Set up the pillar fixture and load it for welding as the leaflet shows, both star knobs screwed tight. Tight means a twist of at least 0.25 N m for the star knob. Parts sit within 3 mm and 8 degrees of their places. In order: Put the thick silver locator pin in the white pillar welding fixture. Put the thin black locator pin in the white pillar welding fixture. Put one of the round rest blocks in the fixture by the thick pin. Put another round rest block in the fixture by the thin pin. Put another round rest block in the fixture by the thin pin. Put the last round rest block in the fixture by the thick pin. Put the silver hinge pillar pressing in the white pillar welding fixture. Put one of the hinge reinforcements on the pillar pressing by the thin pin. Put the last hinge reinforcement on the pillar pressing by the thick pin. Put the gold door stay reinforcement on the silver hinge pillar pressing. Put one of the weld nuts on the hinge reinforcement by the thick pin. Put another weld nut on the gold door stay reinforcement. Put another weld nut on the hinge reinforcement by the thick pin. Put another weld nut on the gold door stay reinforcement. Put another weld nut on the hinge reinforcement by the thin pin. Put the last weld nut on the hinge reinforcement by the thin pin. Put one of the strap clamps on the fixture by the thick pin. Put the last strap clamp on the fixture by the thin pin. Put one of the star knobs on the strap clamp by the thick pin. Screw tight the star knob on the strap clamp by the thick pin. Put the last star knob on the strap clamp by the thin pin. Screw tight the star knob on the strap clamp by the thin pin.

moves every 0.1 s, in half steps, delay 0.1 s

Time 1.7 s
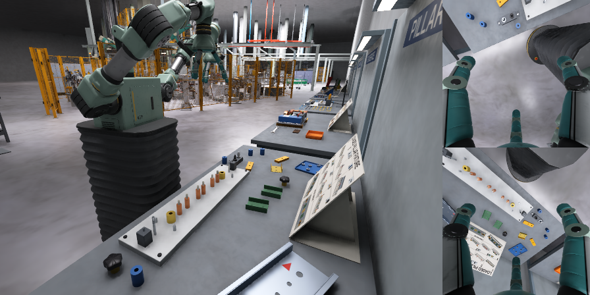C519 R483495483500600500534500594142t500418647i571541647m429541647e449462427 L488502561500600500466500406142t500582647i571459647m429459647e446458615

R496444500e502446500 L496444498e506446498
R496448498e504450500 L496446498e506446500
R496454498e508456497 L496454498e508450503
R496466498e508466497 L498466498e508462503
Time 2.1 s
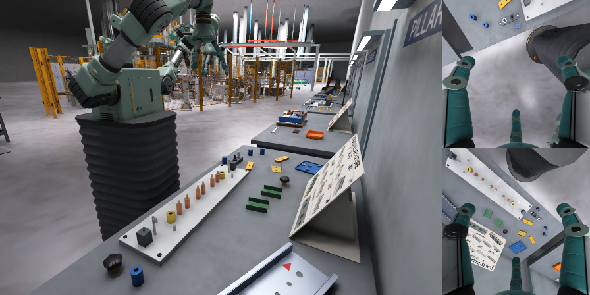C519 R483488483500600500534500594142t500418647i571541647m429541647e449453427 L488494561500600500466500406142t500582647i571459647m429459647e446449615

hold
hold
L496496500
hold
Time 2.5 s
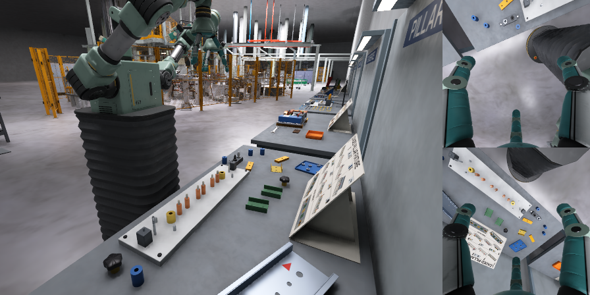C519 R483485483500600500534500594142t500418647i571541647m429541647e450451426 L488492561500600500466500406142t500582647i571459647m429459647e447447616

hold
hold
hold
B502496497
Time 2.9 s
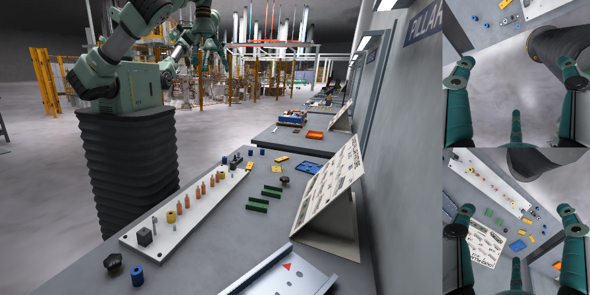C519 R483485483500600500534500594142t500418647i571541647m429541647e450450426 L488492561500600500466500406142t500582647i571459647m429459647e446447616

B507485490
B513470481
B519457472
B522448467
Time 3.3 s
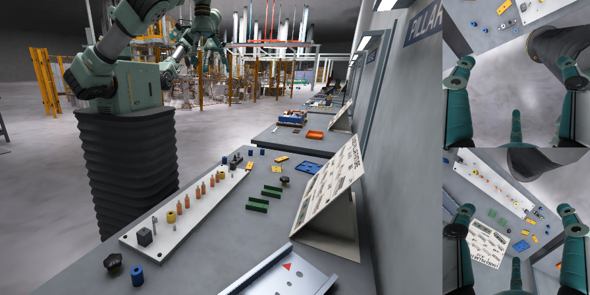C519 R483485471500600499538501592142t500418647i571541647m429541647e447451412 L491492548500600499462499408142t500582647i571459647m429459647e452446601

B523444465
B522447467
B519457471
B513470480
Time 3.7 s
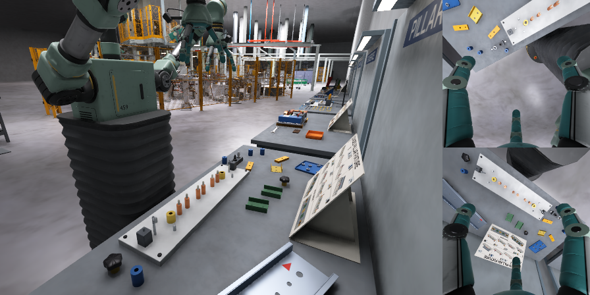C519 R480485434500600501547499588142t500418647i571541647m429541647e439450386 L495491510500600501454501411142t500582647i571459647m429459647e461447574

B506486490
hold
hold
hold
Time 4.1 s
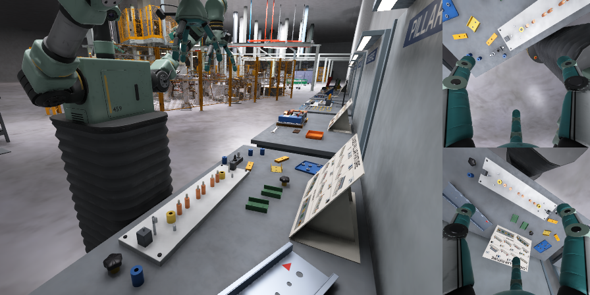C519 R479484434500600500548500588142t500418647i571541647m429541647e438450382 L495492509500600499452499412142t500582647i571459647m429459647e463447570

hold
hold
hold
hold
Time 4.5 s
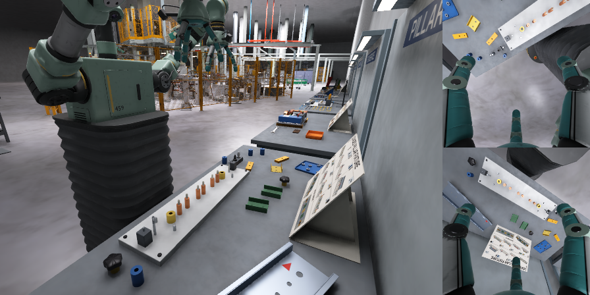C519 R479485431500600500548500587142t500418647i571541647m429541647e437451380 L496491507500600500452500412142t500582647i571459647m429459647e463446568

hold
hold
hold
hold
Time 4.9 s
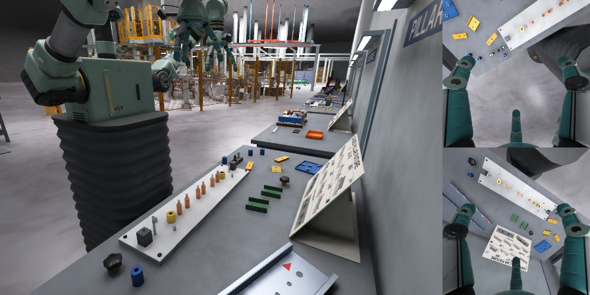C519 R479485433500600500548500588142t500418647i571541647m429541647e438450381 L496492509500600500452499412142t500582647i571459647m429459647e463447569

hold
Rt500507500i494496500m506496500 L504518502500494500500t500492500i493504500m507504500
Rt500512500i490494500m510494500 L513546515500486500500t500488500i489506500m511506500
Rt500511500i490495500m510495500 L525586534500476500500t500489500i490506500m510506500
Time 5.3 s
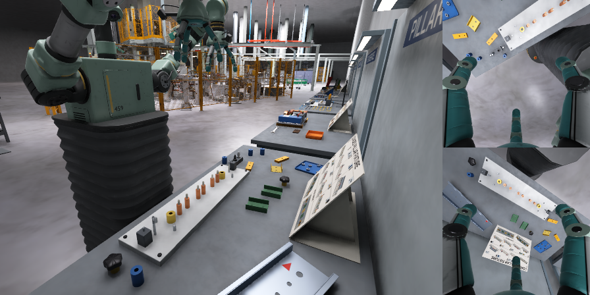C519 R479485431500600500548500588129t500428647i563536647m437536647e438450381 L497496509500600500456500410128t500572647i562464647m438464647e464448570

R498498506t500509499i491495499m509495499 L537614545500470500500t500492500i491505500m509505500
Rt500506500i491495500m509495500 L542634552500466500500t500494500i490506500m510506500e540598547
Rt500505500i491494500m509494500 L544642550500464498500t500495500i490506500m510506500e541608545
Rt500505500i490494500m510494500 L544646548500462498500t500494500i491505500m509505500
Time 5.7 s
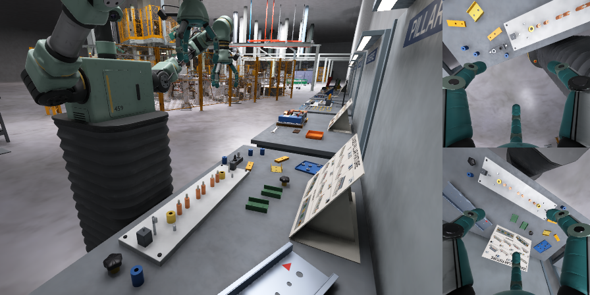C519 R479485433500600500548500588106t500436647i552530647m448530647e438450381 L505518518499600500474499403105t500564647i551471647m449471647e469463578

Rt500507500i490494500m510494500 L544646548502462498500t500493500i490506500m510506500
Rt500508500i490495500m510495500 L542646550502462500500t500492500i490506500m510506500
Rt500508500i490494500m510494500 L542644552502462498500t500492500i490506500m510506500e518620530
Rt500508500i490494500m510494500 L544644552500462498500t500491500i490506500m510506500e514628525
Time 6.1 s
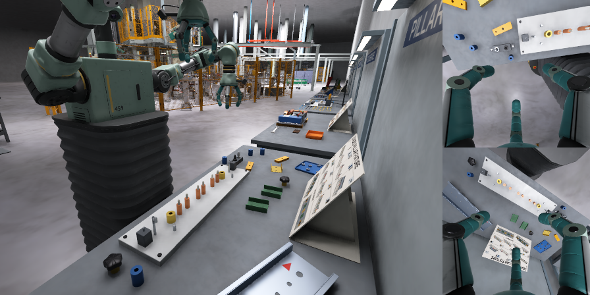C519 R479485432500600500548500588081t500446647i540523647m460523647e438450381 L512543526499600500496500400081t500554647i539477647m461478647e473482584

Rt500508500i490494500m510494500 L546646552500462498500t500491500i490506500m511506500e508624521
Rt500509500i495497500m505497500 L546646552500462498500t500492500i489506500m511506500
Rt500511500i496498500m504498500 L544646552502464498500t500489500i494503500m505503500
Ri499499500m501499500 L542644552502464498500t500488500i495503500m505503500
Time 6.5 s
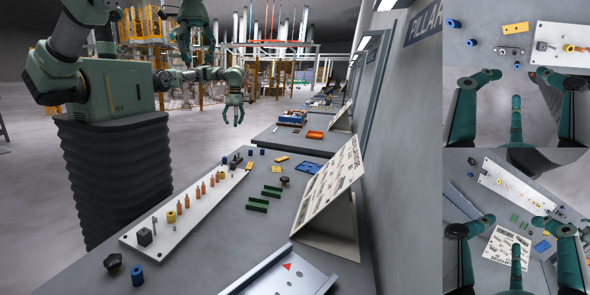C519 R479485432500600500548500588062t500458647i532519647m468519647e438451381 L521567534499600500517500401057t500542647i529483647m471483647e474499587

Rt500505499i490495498m510495498 L538644549502466498500t500487500i496502500
Rt500503500i499500500m501500500 L533634543500470498500t500497499i495503499m505503499
Rt500506499i495497498m505497498 L524618532500478498500t500491497i486508495m514508495
Rt500503500i504502500m496502500 L514588521500486498500t500497499i497502499m503502499
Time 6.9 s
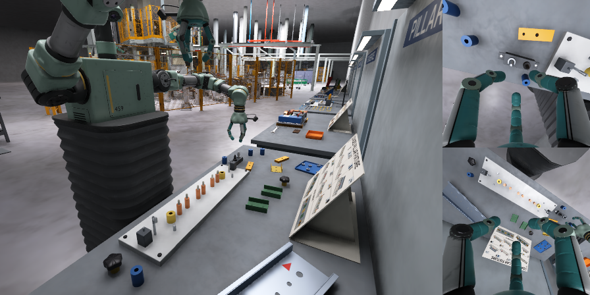C519 R479485432500600500548500588053t500462646i528516646m472516646e437451381 L526587540499600500532500405041t500533646i522487646m478487646e475511586

L505562510502492498500t500490498i492505497m508505497
Ri504502501m496502501 L502536504t500500501i507496502m493496502
L498520502
L498508500
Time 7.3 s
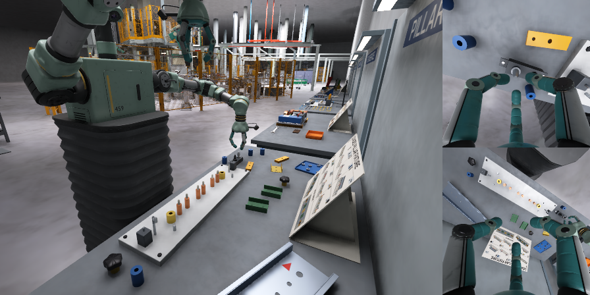C519 R479485432500600500548500588056t500464646i531518646m469518646e437450381 L527596542500600501535501406038t500528646i522487646m477487646e475518585

Lt500501501
hold
hold
hold
hold
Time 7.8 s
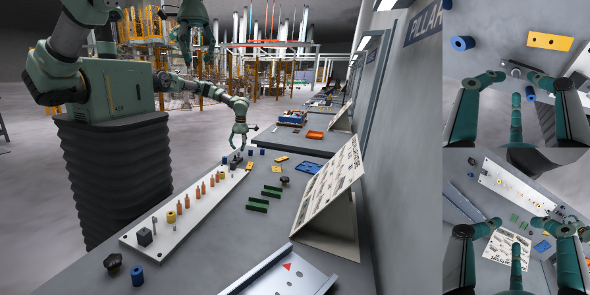C519 R479485432500600500548500588057t500464646i532518646m468518646e438450381 L527597542500600501535501406043t500529647i525485646m474485646e475518585

hold
hold
hold
R492496497 L494494502
L492494501
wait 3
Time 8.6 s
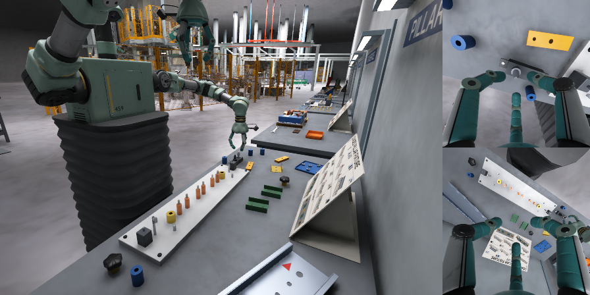C519 R479485432500600500548500588057t500464646i532518646m468518646e437450381 L527597542500600501535501406043t500529647i525485646m474485646e475517585

L496498500t500499500
L492510501498500500500t500495500i496502500m504502500
L490524503t500495500
L488536503t500495500
L492538503t500495500i496502500m504502500
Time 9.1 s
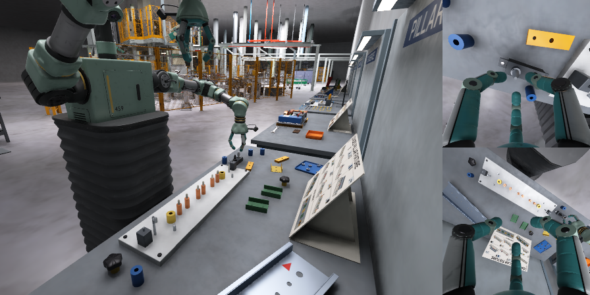C519 R479485432500600500548500588057t500464646i532518646m468518646e437450381 L526600542500600500535500406035t500524647i522487646m478487646e475518586

L494540502t500495500i496502500m504502500
L496536500t500495500i496502500m504502500
L498524500t500495500i496502500m504502500
L498510500t500495500i496502500m504502500
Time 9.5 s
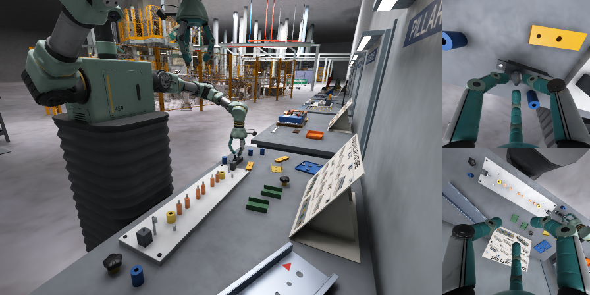C519 R479485432500600500548500588057t500464646i532518646m468518646e437450381 L526607542500600500535500406024t500518647i518489646m482489646e474523585

Lt500495500i496502500m504502500
L496498500t500499500i496503500m504502500
Lt500501500i496503500m504503500
Li496503500m504503500
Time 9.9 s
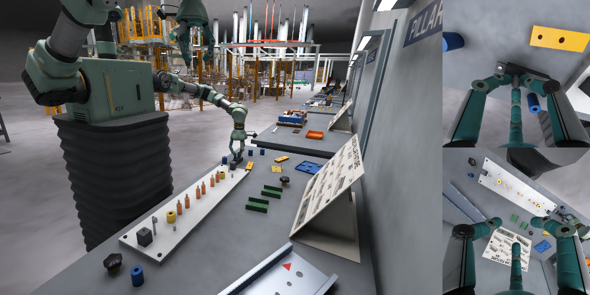C519 R479485432500600500548500588057t500464646i532518646m468518646e437450381 L526607542500600500535500406016t500516647i514492647m487492646e474524585

Li501500500m504503500
Li501499500m504502500
Lt500496498i495503498m503502498
Lt500492496i489506495m508504495
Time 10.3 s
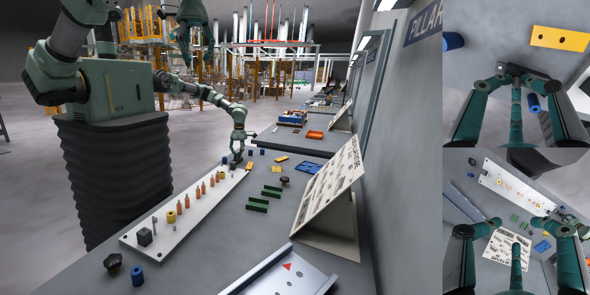C519 R479485432500600500548500588057t500464646i532518646m468518646e437450381 L526607542500600500535500406014t500517647i514492647m489494647e474524585

Lt500491496i488507494m509505494
Lt500490496i488507494m510506494
hold
hold
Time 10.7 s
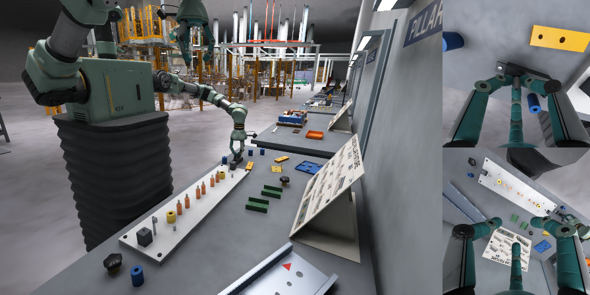C519 R479485432500600500548500588057t500464646i532518646m468518646e437450381 L526607542500600500535500406011t500515646i512493647m490495646e474524585

Li489508493
hold
hold
L496474500
L496452500
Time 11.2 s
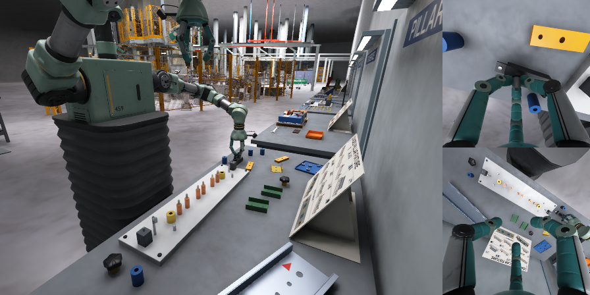C519 R479485432500600500548500588057t500464646i532518646m468518646e437450381 L526607542500600500535500406011t500515646i512493647m490495646e474524585

L496424498
L494408494500502500500
L488386475500514500500t500490495i487509492m511506493
L478376452500532500500t500488494i486510491m513507492
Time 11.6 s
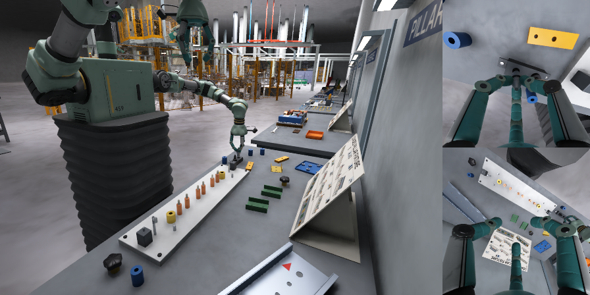C519 R479485432500600500548500588057t500464646i532518646m468518646e437450381 L526596542500600500535500406011t500515646i512493646m490495646e475513586

L461398415500556500500t500487493i484511490m515507491
L449436384500576502500
L439474361500588502500t500488494
R496498500 L440490353500594502500m514508491
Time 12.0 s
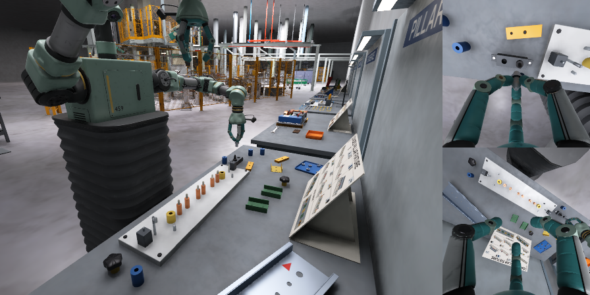C519 R479484432500600500548500588057t500464646i532518646m468518646e437450381 L519581525500600500497500400010t500514646i512493646m490494646e478521583

L440494349500596500500
L440496349500596500500
L440496349498596500500
L439502355498594500500e580530380
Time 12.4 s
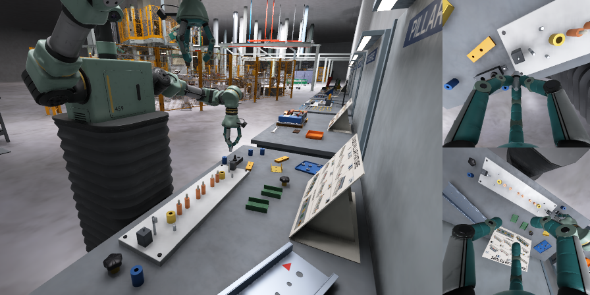C519 R479485432500600500548500588057t500464646i532518646m468518646e437450381 L511581503500600500451500413010t500514646i512493646m490495646e491533567

L446522373498582500500e565522391
L456546398500566500500e547522409
L471558435500542500500
L483554465500524500500
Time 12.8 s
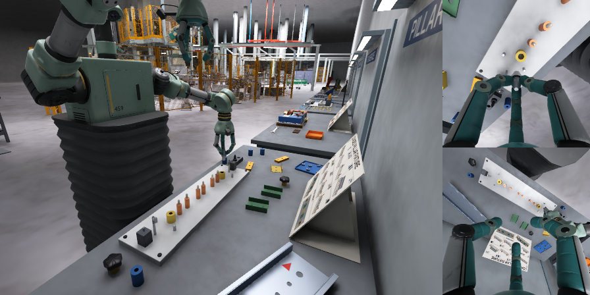C519 R479485432500600500548500588057t500464646i532518646m468518646e437450381 L502587482499600501416500445010t500514646i512493646m490495646e500537551

L493538487i484512490m514507492
L494524496
hold
L496502500
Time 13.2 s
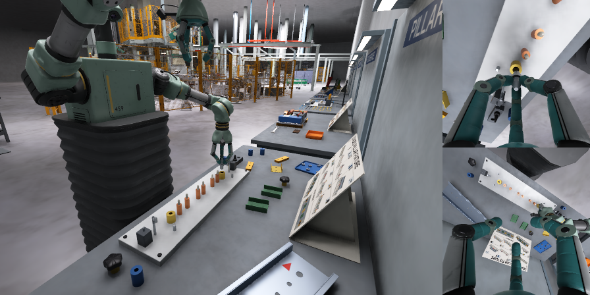C519 R479484432500600500548500588057t500464646i532518646m468518646e437450381 L501592480500600500414500449010t500514646i512493647m490495646e500540549

hold
hold
hold
hold
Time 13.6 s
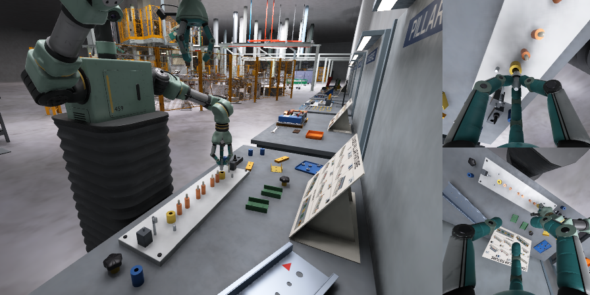C519 R479484432500600500548500588057t500464646i532518646m468518646e437450381 L501593480500600500414500449010t500514646i512493647m490495646e500540549

hold
L498500500498500500500
L498504500496500498500i484513489m513507492
L500508500
L500510500496500496500
L500512500496500496500
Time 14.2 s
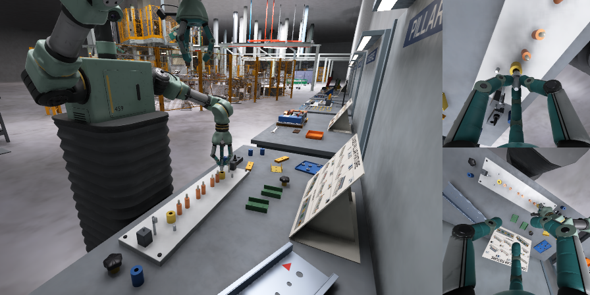C519 R479484432500600500548500588057t500464646i532518646m468518646e437450381 L502594480500600499414500449010t500514646i512493647m490495646e499541551

L498512498
L496512498
L496512498
L496512500
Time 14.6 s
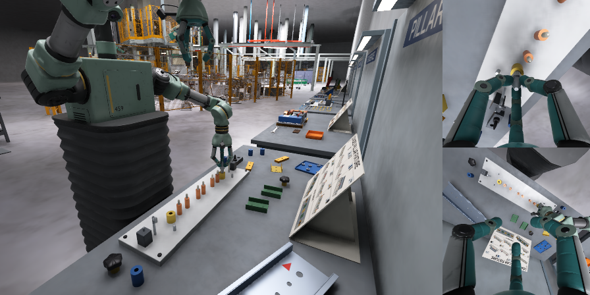C519 R479484432500600500548500588057t500464646i532518646m468518646e437450381 L502597480502600497414500449010t500514646i512493646m490495646e498542551

L498512500
L498512500
L498512500
L498512500
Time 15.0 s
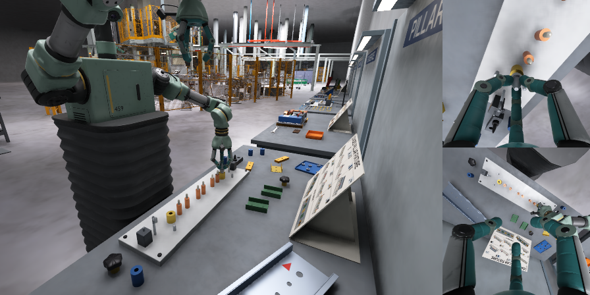C519 R479484432500600500548500588057t500464646i532518646m468518646e437450381 L502599480502600497414500449010t500514646i512493646m490495646e497543551

L498512500
L498510500
hold
L498496500
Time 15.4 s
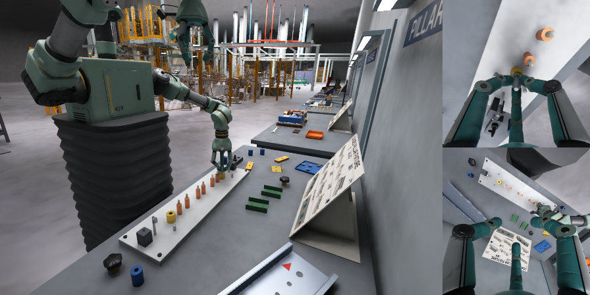C519 R478484432500600500548500588057t500464646i532518646m468518646e437450381 L502601480502600497414500449010t500514646i512493646m490495646e497544552

hold
hold
hold
hold
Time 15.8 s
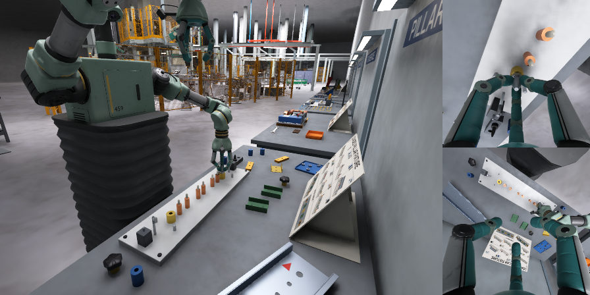C519 R479485432500600500548500588057t500464646i532518646m468518646e437450381 L502601480502600497414500449010t500515646i512493646m490495646e497544552

hold
L496498498t499490495i487511491m510505495
Lt500496498i495504497m504502498
Lt500501500i501500500m499500500
Lt500502500i502499500m498499500
Lt500503500i503499500m498499500
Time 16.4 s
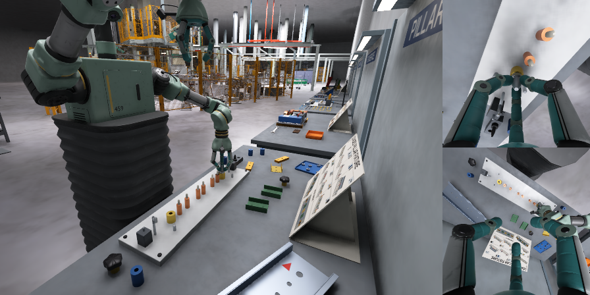C519 R479484432500600500548500588057t500464646i532518646m468518646e437450381 L502601480502600497414500449014t500516646i513492647m488494646e497544551

Lt500504500i503498500m497498500
Lt500511500i510494500m488493500
Lt500511500i511494500m487492500
hold
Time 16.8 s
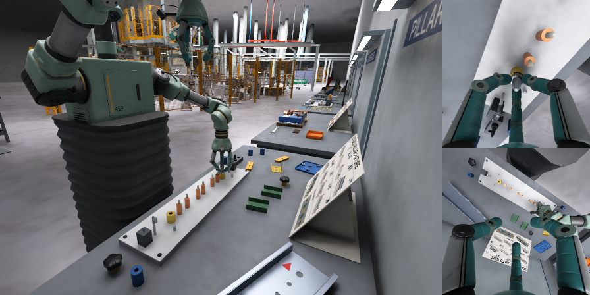C519 R479485432500600500548500588057t500464646i532518646m468518646e437450381 L502601480502600497414500449029t500524646i519489647m482490646e497544551

hold
L498496500
hold
L498494500
L498478500
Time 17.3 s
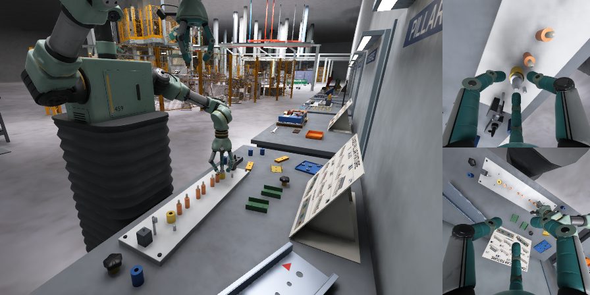C519 R479484432500600500548500588057t500464646i532518646m468518646e437450381 L502601480502600497414500449043t500529646i526485647m474485646e497544551

L498456502500498500500
L501436510500492500500
L508428527500482500500
L521442566502460502500
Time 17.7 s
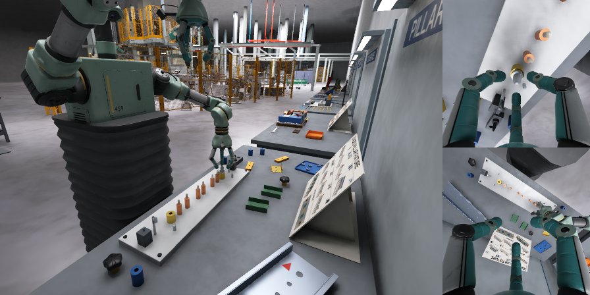C519 R479485432500600500548500588057t500464646i532518646m468518646e437450381 L502594481502600497415500447043t500529646i526485647m474485646e498540553

L536462607502436504500
L547484640502418504500
L554494655502410504500
L554496657502408502500
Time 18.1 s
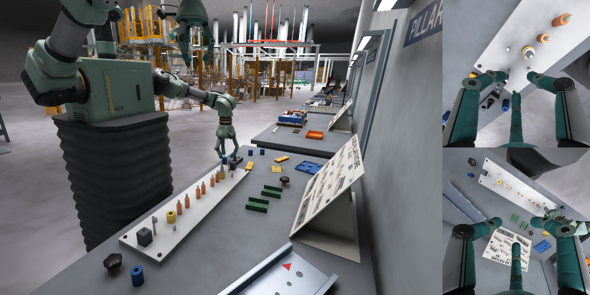C519 R479485432500600500548500588057t500464646i532518646m468518646e437450381 L508589498501600498439499421043t500529646i526485647m474485646e490531570

L554498655502408502500
L547508638502418500500
L541524616502430500500
L528534578502452500500
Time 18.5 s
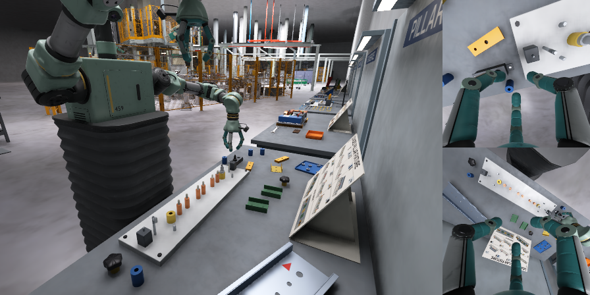C519 R479484432500600500548500588057t500464646i532518646m468518646e437450381 L517589523500600499485499401043t500529646i526485647m474485646e479518583

L514538545502472500500
L504532520
L498524506
hold
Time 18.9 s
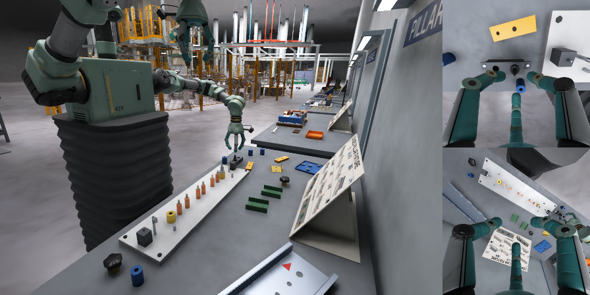C519 R479485432500600500548500588057t500464646i532518646m468518646e437450381 L520596531499600500502500400043t500529646i526485647m474485646e478517584

L496504500
hold
hold
hold
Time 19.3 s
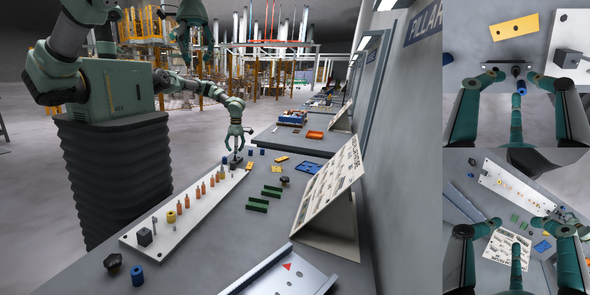C519 R479484432500600500548500588057t500464646i532518646m468518646e437450381 L520597531500600500502500400043t500529646i526485647m474485646e478518584

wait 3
L496510500t500497500i497502500m502501500
L498524500t500496500i495502500m503502500
L496536502t500496500i495502500
L498538500t500496501i495503500m503502501
L496538502500498498500t500496501i495503500m503502501
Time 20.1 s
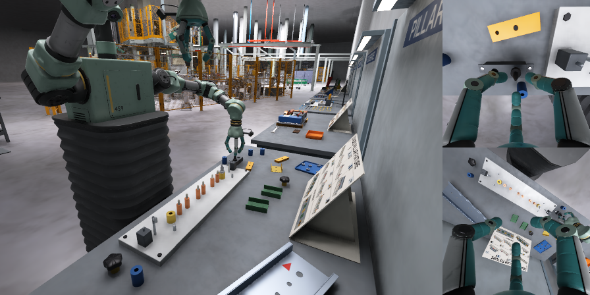C519 R479484432500600500548500588057t500464646i532518646m468518646e437450381 L520602531500600500501500400034t500525647i521488647m477487646e478520583

L498534500t500495500i495503500m504502500
L496524500t500494500i495503500m505503500
Lt500494500i495503500m505503500
L496502500500500500500t500494500i495503500m505502500
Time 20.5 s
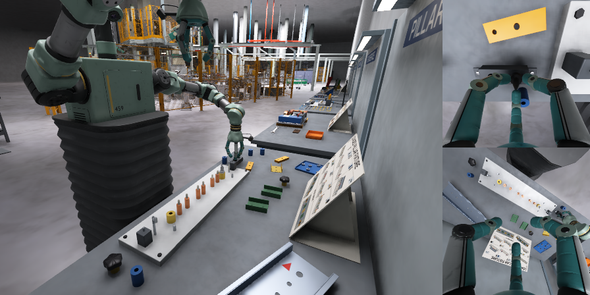C519 R479485432500600500548500588057t500464646i532518646m468518646e437450381 L520607531500600500502500400023t500519647i515491647m481489647e478523582

Lt500494500i495503500m505503500
Lt500494500i495503500m505503500
L498496500t500494500i495503500m505503500
Lt500499499i499501499m505503499
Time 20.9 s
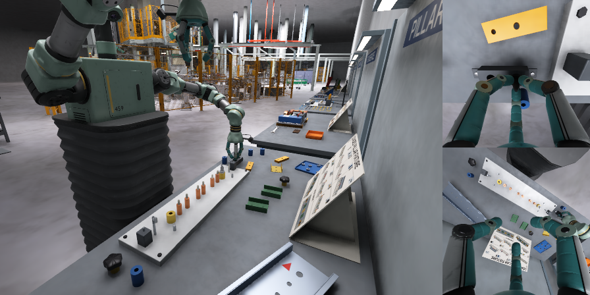C519 R479484432500600500548500588057t500464646i532518646m468518646e437450381 L520607531500600500502500400011t500512648i511493648m487493647e478523582

Lt500497498i497502498m502501499
Lt500492496i491506495m508504496
Lt500488495i485508492m512507493
Li485509491m513507492
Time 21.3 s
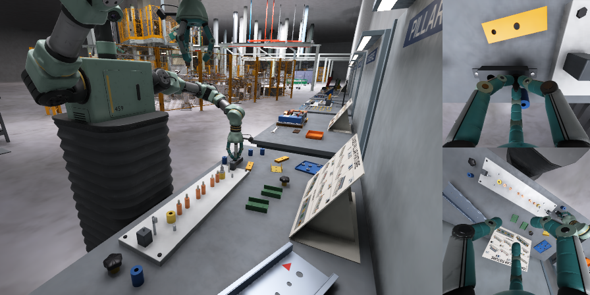C519 R479484432500600500548500588057t500464646i532518646m468518646e437450381 L520607531500600500502500400009t500511647i511493648m488493647e478523582

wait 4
L496498498
hold
hold
L496478498t500489495i485510491m514508492
